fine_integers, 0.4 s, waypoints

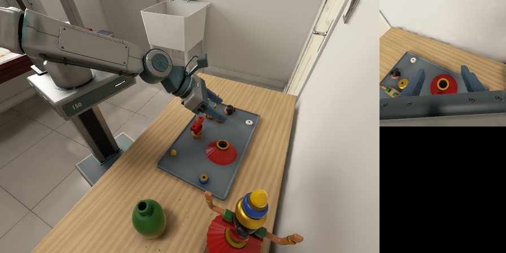R 665 176 242, 57 52 -63, 67 -74 0, 69. Base. Camera 870 -194 596, -46 52 -72, 76 64 -2
66519,17574,24247,-24166,-9302,-11403,6943,0,0,0

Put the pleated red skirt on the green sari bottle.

66265,18787,9477,-24175,-9290,-11428,7000,-6,1,1
